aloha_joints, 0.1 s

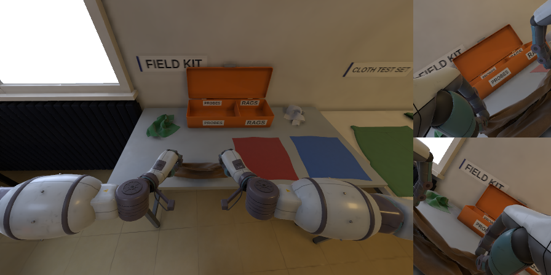R joints 68 55 -83 138 -16 -68 83, 567 -76 906, 49 13 -86, 83 22 51, 0, tips 21 55 151, 29 71 154, 6 68 153. L joints 80 63 -97 139 -18 -64 93, 565 128 906, 49 -13 -86, -83 21 -51, 0, tips 22 -58 149, 30 -70 153, 6 -69 153. Torso joints 482. Base. Head 0 45. Camera 196 0 1447, 71 0 -71, 0 -100 0
[1.401, 1.093, -1.700, 2.420, -0.320, -1.120, 1.617, 0.00, 0.022, -0.058, 0.149, 0.030, -0.070, 0.153, 0.006, -0.069, 0.153, 1.186, 0.960, -1.457, 2.403, -0.283, -1.187, 1.443, 0.00, 0.021, 0.055, 0.151, 0.029, 0.071, 0.154, 0.006, 0.068, 0.153, 0.482, 0.000, 0.000, 0.000, 0.001, 0.786]

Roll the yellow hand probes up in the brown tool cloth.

[1.345, 1.110, -1.731, 2.413, -0.531, -1.108, 1.703, 0.00, 0.025, -0.074, 0.142, 0.030, -0.055, 0.147, 0.006, -0.063, 0.150, 1.113, 0.980, -1.470, 2.399, -0.482, -1.143, 1.512, 0.00, 0.024, 0.075, 0.141, 0.029, 0.053, 0.147, 0.006, 0.062, 0.150, 0.481, 0.000, 0.000, 0.000, 0.001, 0.786]
